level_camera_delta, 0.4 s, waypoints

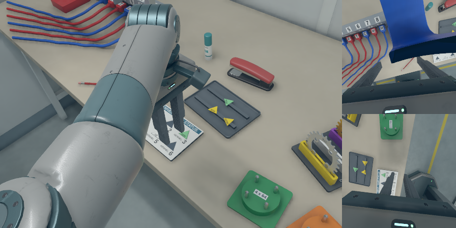R -58 520 411, 0 100 0, -72 0 -69, 33. L -237 409 862, 0 100 0, 58 0 -81, 128. Camera 670, -8 74 66, 99 11 0

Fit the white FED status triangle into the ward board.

done
